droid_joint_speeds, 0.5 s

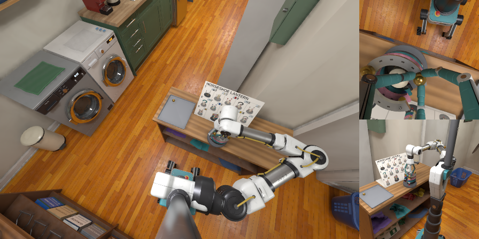R joints 99 55 -89 141 98 -91 18, 397 -154 145, 0 0 -100, 37 93 0, 17, tips 0 -14 198, 15 2 198, -11 11 199. Torso joints 365. Base. Camera 61 6 1008, 40 11 -91, 25 -97 -1

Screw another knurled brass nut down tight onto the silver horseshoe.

[0.02, 0.00, -0.03, 0.00, 0.00, 0.02, 0.15, 0.92, 0.002, -0.001, 0.000, -0.005, 0.010, 0.000, -0.005, -0.008, -0.002, 0.002, 0.000, 0.000, 0.000]
